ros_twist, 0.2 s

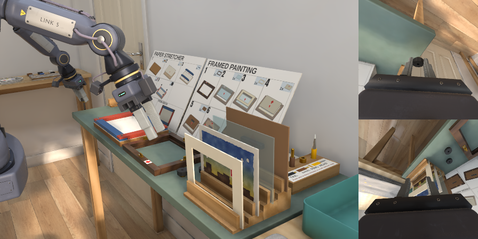R 415 -576 184, 29 -31 -91, 73 69 0, 42. L 502 361 61, 38 14 -91, -35 94 0, 27. Base. Camera 97 -1237 440, 48 82 -31, 86 -51 -5

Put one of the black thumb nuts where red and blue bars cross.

right_twist: {linear: {x: 0.000, y: 0.000, z: 0.000}, angular: {x: 0.00, y: 0.00, z: 0.00}}
right_gripper: {position: 0.042}
left_twist: {linear: {x: 0.006, y: -0.011, z: 0.004}, angular: {x: 0.00, y: 0.00, z: 0.00}}
left_gripper: {position: 0.000}
cmd_vel: {linear: {x: 0.000, y: 0.000}, angular: {z: 0.00}}
